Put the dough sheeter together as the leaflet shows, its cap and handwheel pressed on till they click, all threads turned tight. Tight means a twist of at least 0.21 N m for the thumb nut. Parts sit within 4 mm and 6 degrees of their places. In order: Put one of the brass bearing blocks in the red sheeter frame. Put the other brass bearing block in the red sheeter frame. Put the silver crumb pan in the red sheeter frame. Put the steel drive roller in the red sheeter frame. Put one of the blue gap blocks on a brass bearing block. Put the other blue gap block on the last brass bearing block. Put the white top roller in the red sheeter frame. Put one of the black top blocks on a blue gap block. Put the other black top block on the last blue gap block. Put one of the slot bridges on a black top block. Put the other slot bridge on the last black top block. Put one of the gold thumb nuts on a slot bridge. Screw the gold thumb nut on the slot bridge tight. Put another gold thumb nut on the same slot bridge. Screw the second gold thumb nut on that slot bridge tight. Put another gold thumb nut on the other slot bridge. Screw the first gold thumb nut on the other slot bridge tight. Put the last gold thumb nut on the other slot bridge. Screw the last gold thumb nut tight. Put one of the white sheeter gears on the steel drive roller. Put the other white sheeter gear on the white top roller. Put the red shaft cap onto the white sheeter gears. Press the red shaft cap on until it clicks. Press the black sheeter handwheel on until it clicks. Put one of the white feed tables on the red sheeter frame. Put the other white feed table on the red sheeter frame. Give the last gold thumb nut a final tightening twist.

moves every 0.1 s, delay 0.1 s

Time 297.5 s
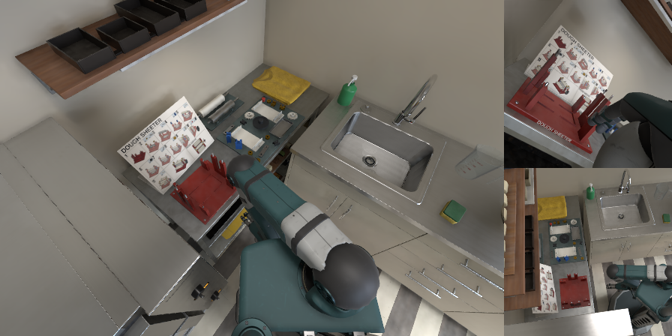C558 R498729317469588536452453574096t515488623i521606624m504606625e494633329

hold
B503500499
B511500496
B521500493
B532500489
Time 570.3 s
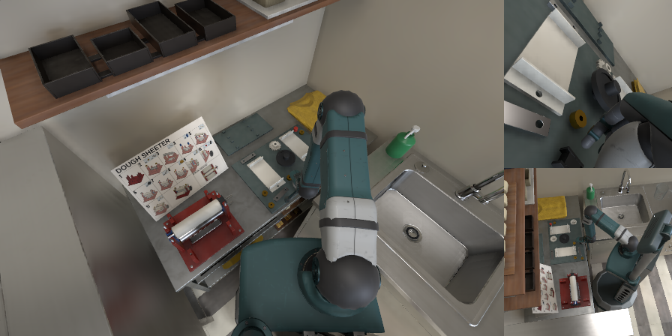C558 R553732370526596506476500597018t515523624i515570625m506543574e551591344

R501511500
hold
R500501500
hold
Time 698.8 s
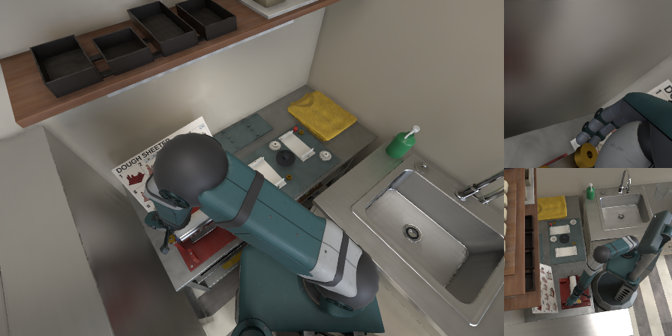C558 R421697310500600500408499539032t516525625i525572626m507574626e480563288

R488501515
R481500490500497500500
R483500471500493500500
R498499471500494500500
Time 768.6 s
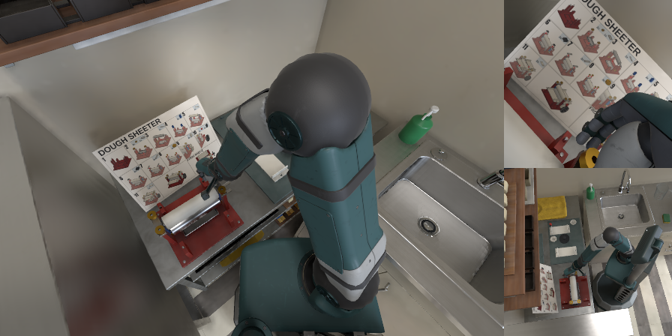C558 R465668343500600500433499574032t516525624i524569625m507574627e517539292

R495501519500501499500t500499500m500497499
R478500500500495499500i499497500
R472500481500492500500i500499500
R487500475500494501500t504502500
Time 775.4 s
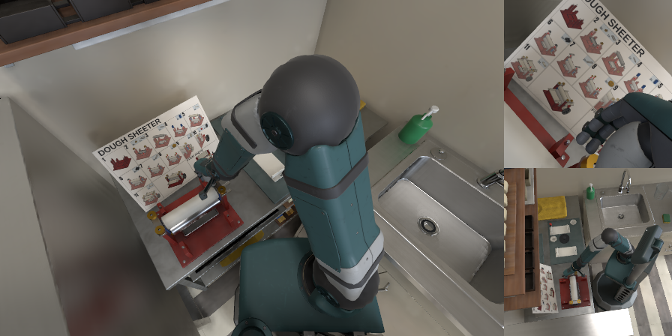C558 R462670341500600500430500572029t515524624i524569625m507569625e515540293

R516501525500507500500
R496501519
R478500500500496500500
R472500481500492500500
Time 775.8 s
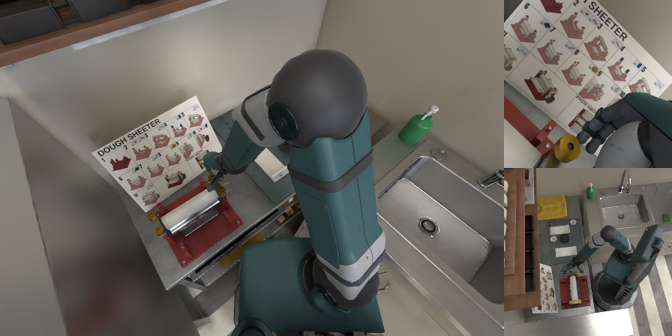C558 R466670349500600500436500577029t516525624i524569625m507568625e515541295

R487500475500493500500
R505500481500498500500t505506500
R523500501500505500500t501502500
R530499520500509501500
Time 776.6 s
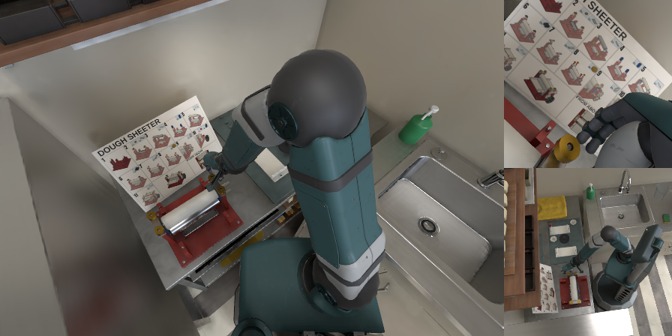C558 R466670349500600500437500577029t515525624i524569625m507568625e515541296

R487499474500493500500
R505500480t505506499
R523501501500504500500
R531500520500509500500t500501500
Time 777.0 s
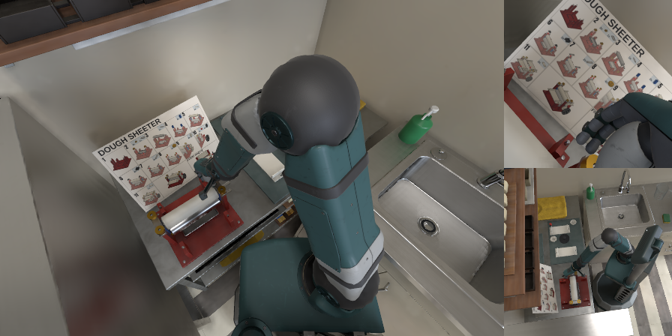C558 R462670341500600500430500572030t515524624i524569625m507569625e515540293

R525501517499508500500
R513500507t500499500i498494499
Ri499494499
R501500500i499494499
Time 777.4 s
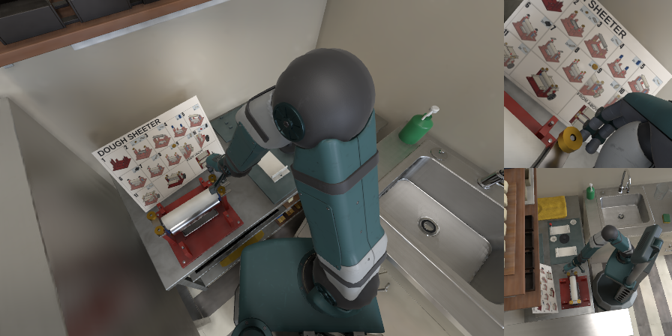C558 R470670347500600500437500578030t515525624i524572626m507569625e517540294

R500500501
R493500508i500495499
R483500511500498500500m500501500
R473500498500494500500i501500500
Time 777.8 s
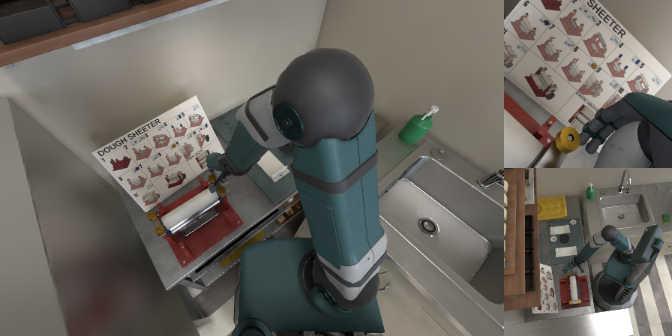C558 R469670348500600500438500578028t515525624i523567625m507568625e517540295

R472500480500492500500i500502500
R486499474501494501500t503503500
R505499480t505507500
R523500501500504500500t501502500
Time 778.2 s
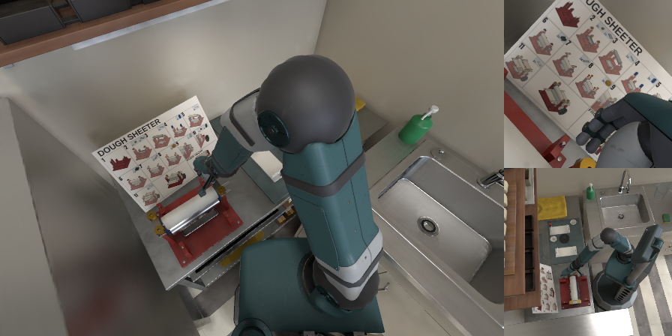C558 R460670343500600500431500572031t514523624i524568625m507569625e514541294

R530500520499509500500i500501500
R519501522499508500500i500501501m499494499
R503501515500502499500t499498500i498496500m499498500
R490500501503491497500
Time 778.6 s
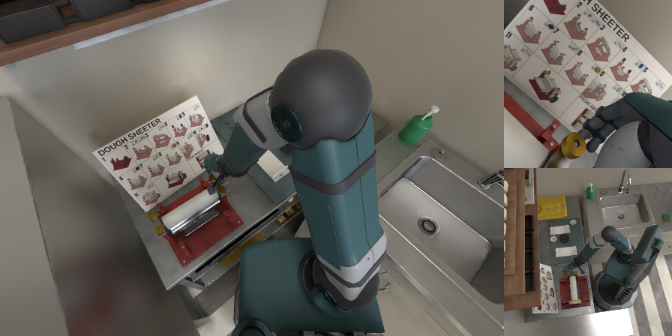C558 R469670347500600500437500578031t516525624i524572625m507570625e517540294

R485500489507483494500m500501500
R489499489510478492500
R495500492513476490500
R498501494515475490500
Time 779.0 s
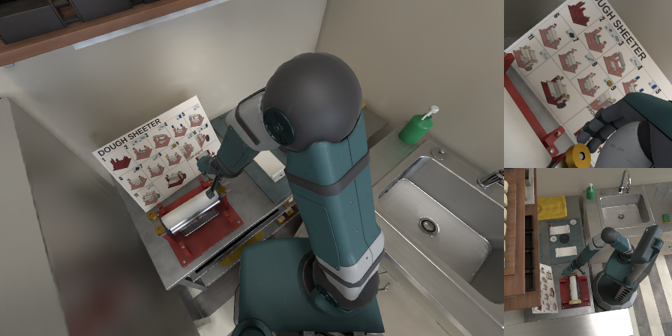C558 R464670346507599510422499562032t515523624i523570626m506570625e515540294

R498501494515477492500t500505500i501494500m500495500
R499500496510486495500
R500500498t500505500i500494500m500495500
Rt500504500i500494500m500495500
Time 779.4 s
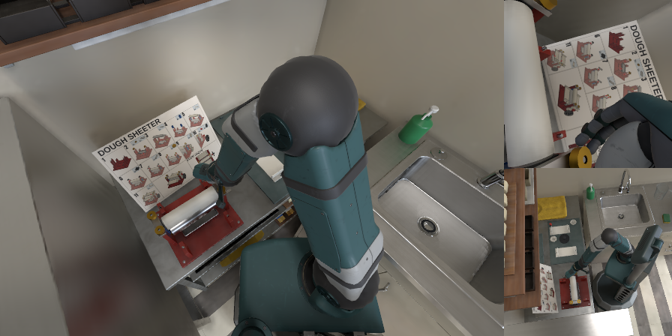C558 R464670345512594533406500535025t515527624i524565626m506567625e514540293

Rt500504500i500494500m500500499
Rt501507498i499496498m500496498
Rt502521493i498490496m499490496
Rt504534485i497484493m499483493
Rt504535484i497482493m499482492
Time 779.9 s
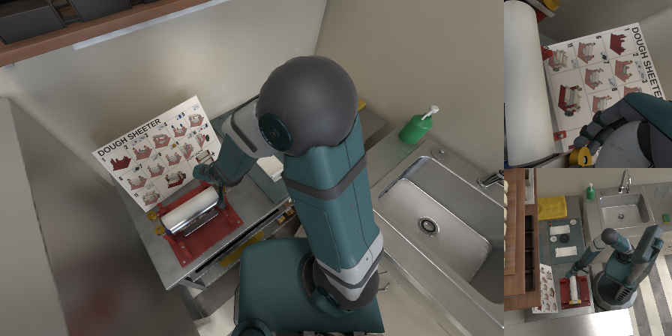C558 R464670344512594533406500535018t515530624i524561625m506565625e513541292

Rt504535484i496482493m499481492
hold
R500499502496506502500i497482493
R500499503492511504500
R500499504491513505500
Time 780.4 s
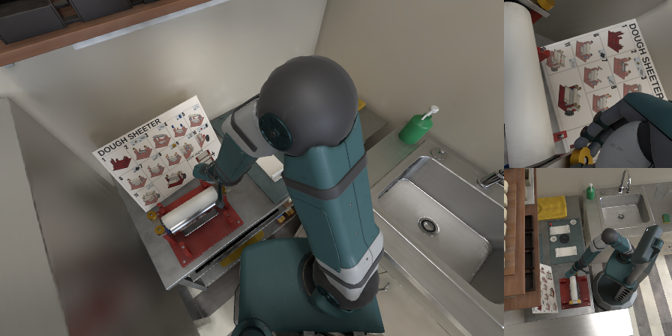C558 R464670344512595528408500540017t514530624i524560625m505564625e513541293

R501499504491514505500
R501499504491514505500t506536483i497485493
R501499504491514506500
R502499504492515506500
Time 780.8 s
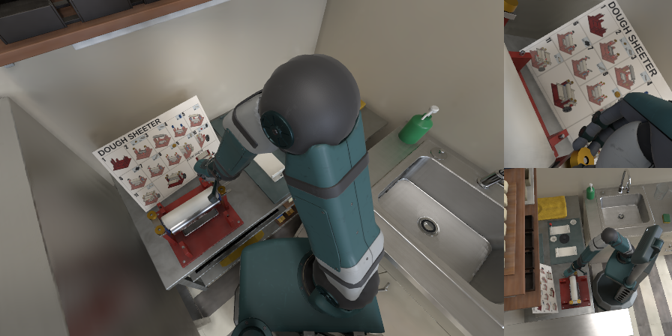C558 R464670345509599513418500557016t512530624i525558624m505564625e514540293

R502500504492515506500
R502500504493514507500t509537483i496487495m500481491
R503500504494514507500
R503500504493514507500
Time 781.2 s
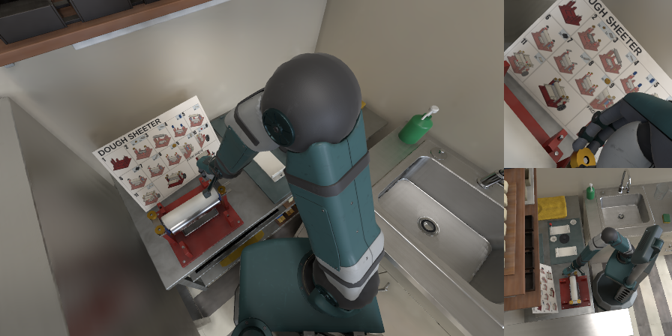C558 R463670345501600502431499573016t510530624i524557624m507565625e515541294

R503500504493515507500t512537482
R504500504494515508500
R504500504495514508500
R504500504497509505500
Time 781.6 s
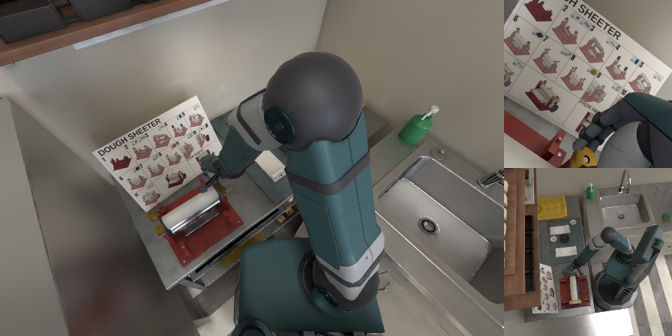C558 R464670345489599494447499585016t509531624i524557625m508566625e515541295

Rt515536483m497479491
R503500503
Rt516537482
R501500501500500500500
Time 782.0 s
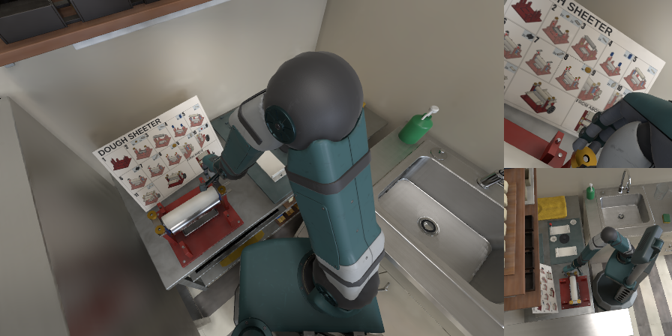C558 R464670345486599493451499587016t510531623i524558625m504565625e515541295

Ri496485493
hold
hold
R500500500500500500500
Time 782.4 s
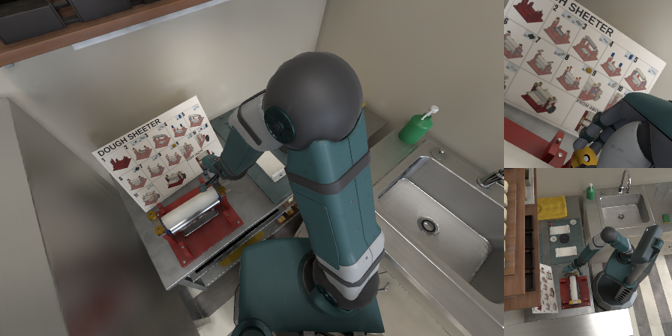C558 R463670345486599493450499587016t510531623i524558625m503565625e515541295

hold
Rt516536482
hold
Rt516535483
Rt508518495i499493498m501490497
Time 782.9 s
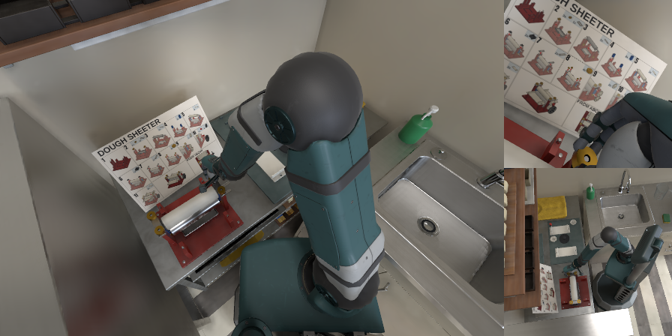C558 R463670344486599494449499586016t511531623i523558625m503565625e515541294

Rt499500500i500501500m500500501
Rt500498500i500502500m500502500
Rt501496500i500504500m500504500
Rt503492500i500510500m501508499
Rt505493500i500511500m501508499
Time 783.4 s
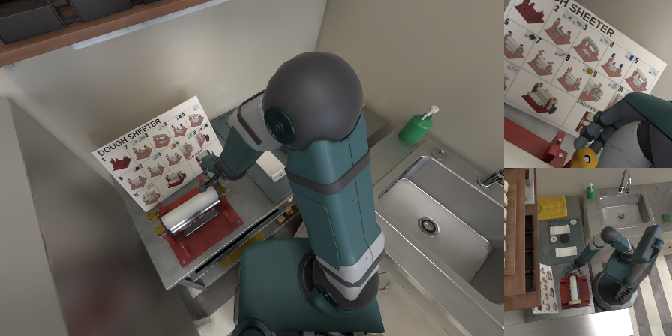C558 R463670345486599493450499587022t510528624i524561625m503568626e515541294

Rt504497500i500507500m502502500
Ri500502500m502496500
R501500501501496497500
R501500502504489492500t501501501
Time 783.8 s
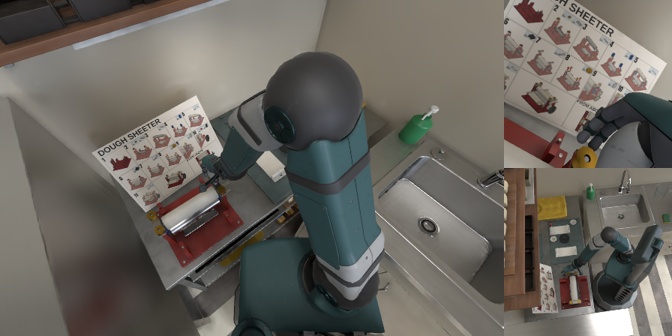C558 R463670345486599493450499587035t514522624i524571625m505573625e515541294

R499499501507482489500m501499500
R498500499509479489500
R499500498510479490500
R499500497511479491500
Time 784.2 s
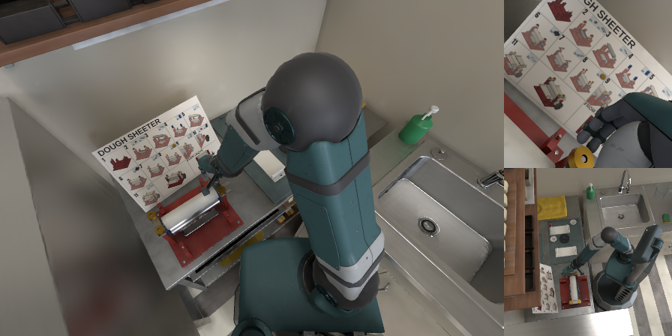C558 R464670345501600501431500573032t515523625i524570625m506570625e515541294

R499500496512479491500
R499500496513479492500t500502499m500499500
R499500497510485494500t500506499i500496500m500495500
R500500498504493497500t500505500
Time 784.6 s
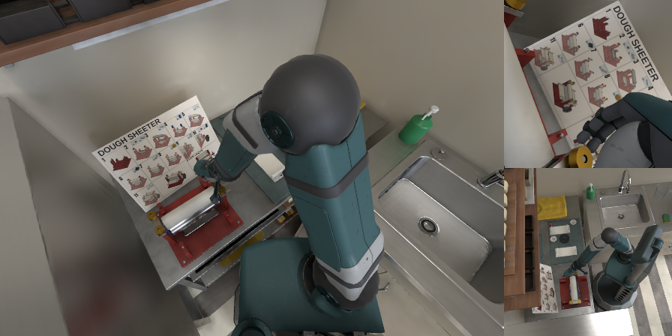C558 R464670345511597522412500547031t515524624i524570625m507570625e514540293

Ri500496500m500495500
R500500500t500498500i500496500m499500500
Ri500496500
Ri500496500m500501500
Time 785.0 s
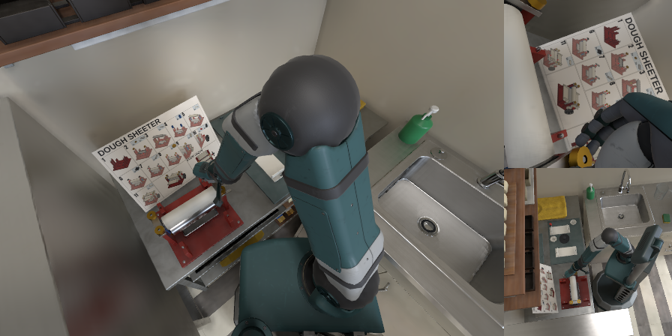C558 R464670344512596526409500542024t515527625i524565625m506566625e514540293

Ri500495500
Rt501509499i499497499m500496499
Rt502523493i498490496m500489496
Rt503532488i497485494m499485494
Rt502524491i498488495m500489495
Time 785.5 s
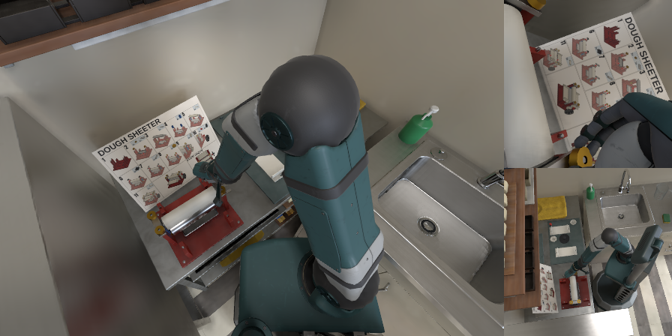C558 R464670344512596526409500542019t516529624i524562625m506565625e514540293

Rt502524492i498487496m500488495
R500500501498504502500
R500499502494509504500t502526490i498486495m499487494
R500499502492512505500t501524491i498487495m499488495
R500500503492513505500t502524491
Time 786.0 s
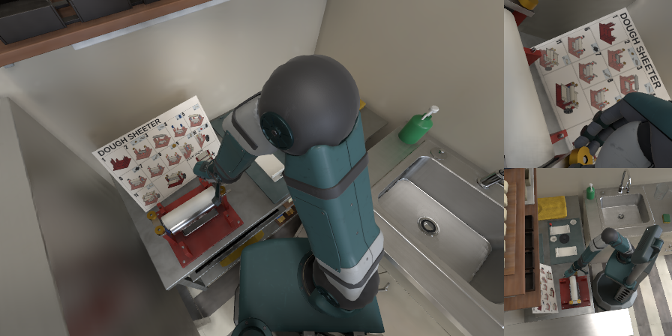C558 R464670345511597521412500548018t515530624i523561625m506564625e514540293

R501499503492514506500t504528489i498487495m499486494
R501499503492514506500t506532486i498485494m499484493
R502500504493514506500t507535484i498484494m499482492
R502499504493514507500
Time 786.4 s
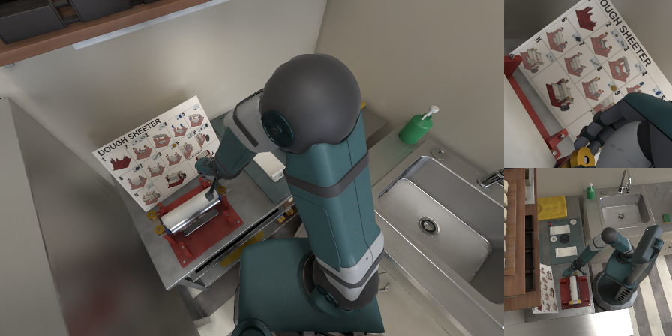C558 R464670345506600507423500564017t512530624i524559624m506564624e514540294

R502499503494514507500t509535484i497486494
R503500504494514507500
R503500504494514507500
R504500504494514508500t513535484i497488495
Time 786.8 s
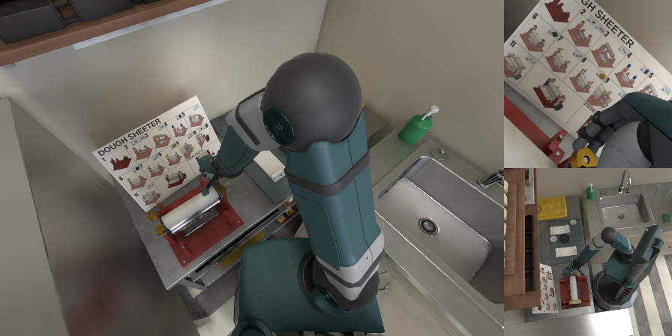C558 R463670345496600498438500578016t509530623i524557624m506565625e515541294

R505500504495515509500
R505500504495514509500
R504500503496511507500t516535484m499479491
R503500503
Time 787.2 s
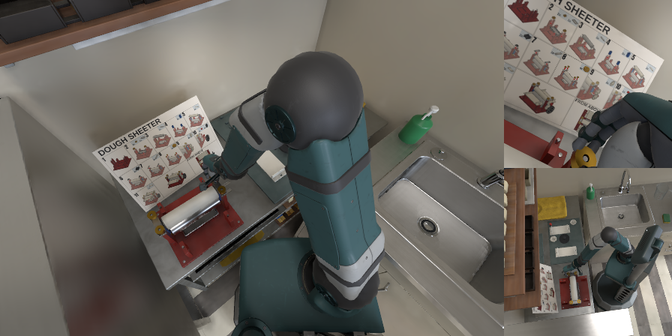C558 R464670345483598492455500589015t508532623i525558624m506566625e515541295

R502500503t517534484i496487494
hold
hold
R500500501500500500500t518534484i495486494
hold
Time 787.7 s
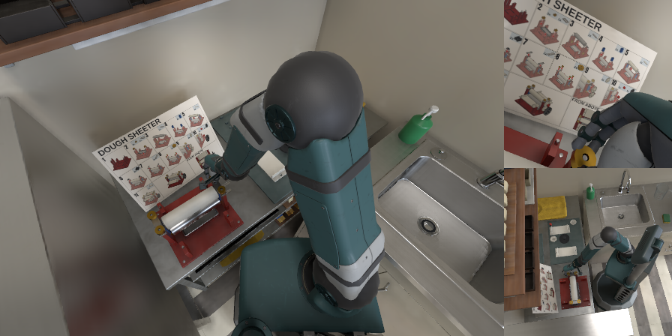C558 R464670345480598491458500591015t508532623i526558625m506566625e515541295

R501500501
Rt519534483i496485493
R500500500500500500500
hold
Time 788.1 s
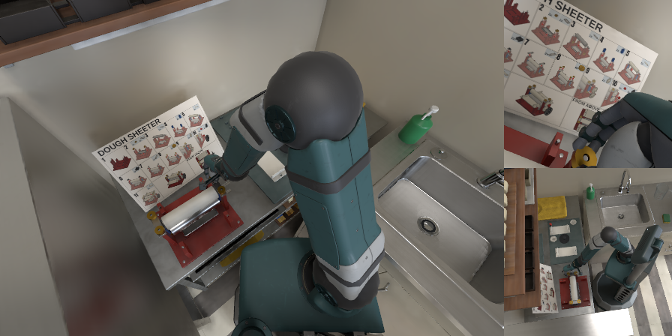C558 R464670345481598491457500590016t510531623i524558625m505566625e515541295

hold
Rt519535483m500479490
Rt516532486i497486493m500481491
Rt509515496i498494498m500491497
Rt500499500i500501500m500500501
Rt500498500i499503500m500502500
Rt501496500i500505500m500504500
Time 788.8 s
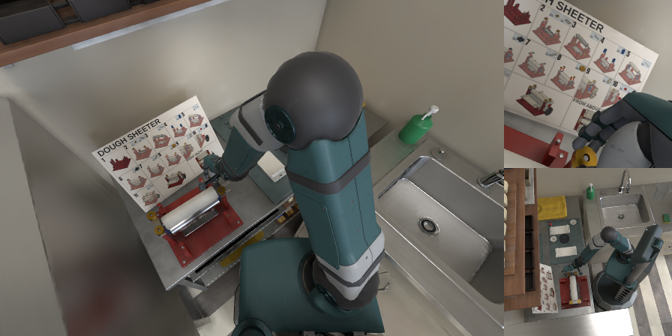C558 R463670345481598491457499590018t509530623i525559625m505567625e515541295

Rt503492500i501512500m500508499
Rt505491501i500513501m501508500
Rt504495501i499508500m501502500
Ri499502500m501497500
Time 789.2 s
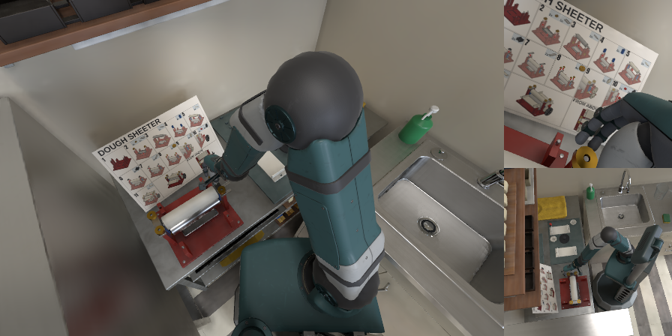C558 R463670345481598491458500591035t512522624i525570625m505575625e515541295

R501496501t501501500i499499500
R502491502500501500500t501500500i499500500m500499500
R502484502
R501479501500501500500
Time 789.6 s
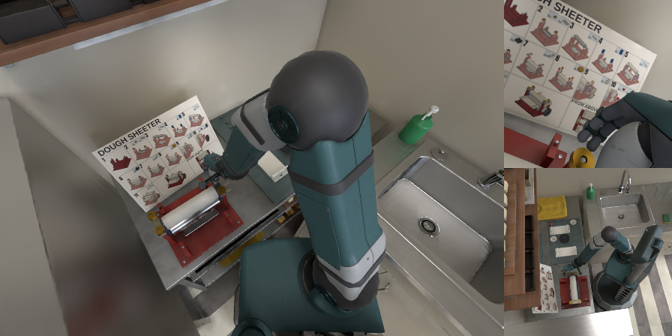C558 R464668345481598491458500591036t515521624i524572625m506572625e517540293

R500484501
R500493501
hold
R500500500
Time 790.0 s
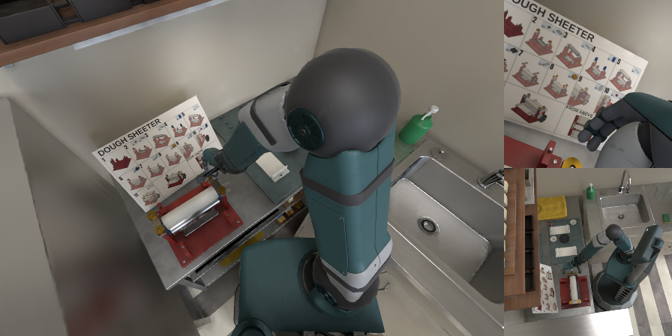C558 R464662346480598491459500591037t515521624i523573625m506573625e520537290

hold
hold
Ri500501500
Rt500495501i500507502m500494497
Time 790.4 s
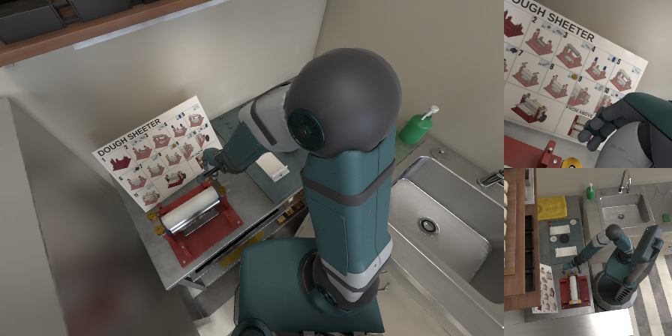C558 R464662346480598491459500591037t515521624i523573625m506573625e520537289

Rt500484502i497518502m499482485
Rt500474500i494525500m499473466
Rt500474498i493524497m500479460
Rt500482497m501492472
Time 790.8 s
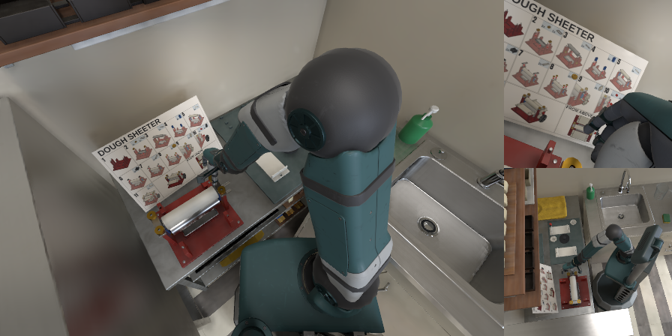C558 R464662346480598491459500591057t515500626i519596627m505548599e520537289

Rm501500485
Rm500500492
hold
R504502505501500500500t500501501i499498501m500499498
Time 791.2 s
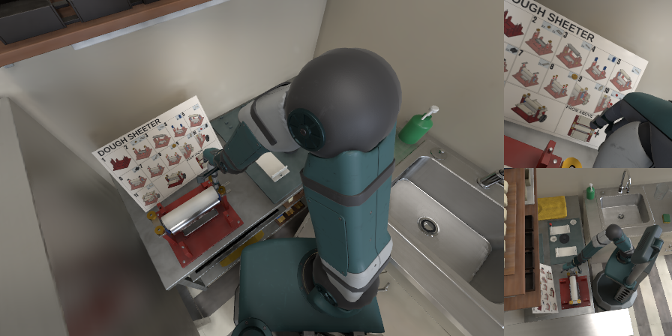C558 R464662346480598491459500591072t515488623i516604624m506544575e520537289

R515507521505499497500t500506502i499493502m500499499
R526511536509498495500i499495501
R530512542511498494500t500505501
R532512541511498493500t500509502i500492502m500500499
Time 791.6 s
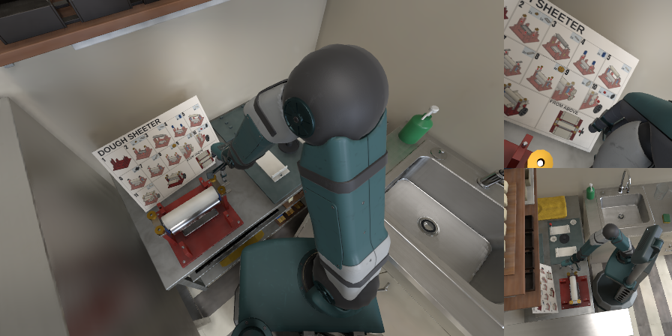C558 R472665356485599500457494590062t515493625i515597626m506543574e520539294

R534512540511498492500t500503500i500502499m500500501
R536512539511498492500t500502499i500498498
R539513538510499491500
R541512536510499491500t500507499i500496498
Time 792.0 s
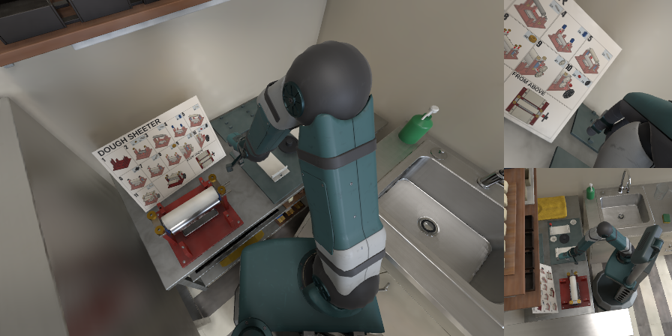C558 R486671374497599515453485587054t515498625i515591627m506543574e522544305

R542512533510499490500t500504500i500499499
R543512532509499490500t500505500i500495500
R544512530508499489500t500505500
R545512528508500489500i500495500
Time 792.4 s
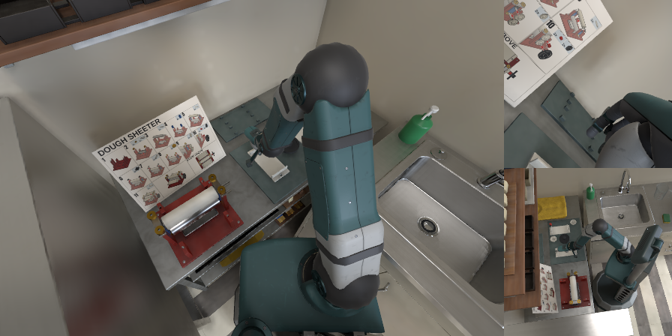C558 R504676389511595528449481584047t515504624i515587625m506543575e526550315

R547512525508500489500t500505500i500495500
R548512523508500488500t500504500i500495500
R549512521507500488500t500504500i500495500
R550512519506501488500t500504500i500495500
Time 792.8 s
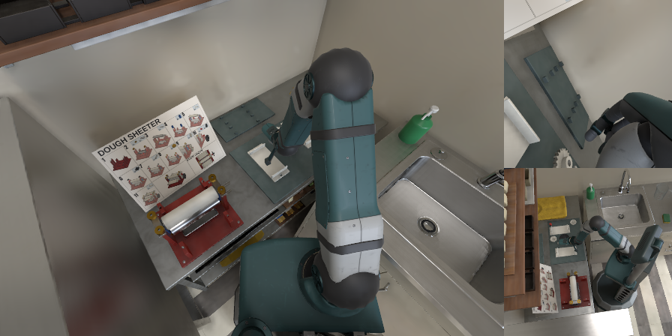C558 R524681400526588539445480581038t515509624i515581625m506543575e533556324

R551511517505501488500t500504500i500495500
R551511515505501488500t500504500i500495500
R552511513505501487500t500504500
R552512511504502487500t500504500
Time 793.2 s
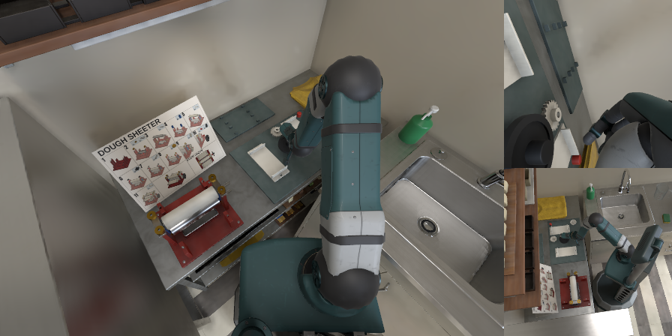C558 R546686407543579545443484581030t515514624i515575625m506543575e542563330

R552512509504502487500t500504500
R553512507504502487500t500504500i500499500
R553512505503502487500t500504499i500495499m500500499
R553512504502502487500t500501500i500499500m500501500
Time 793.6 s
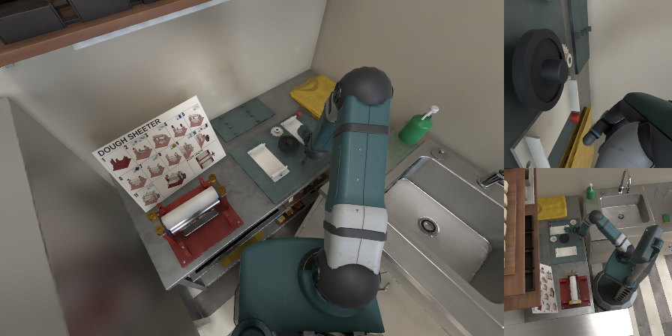C558 R569691411558566547443491582025t515519624i515574625m506543575e552571335

R553511504501503486500t500504500i500496500
R547509503501502488500t500500501i500501500
R527505502501502493500i500501500
R509501500t500499500
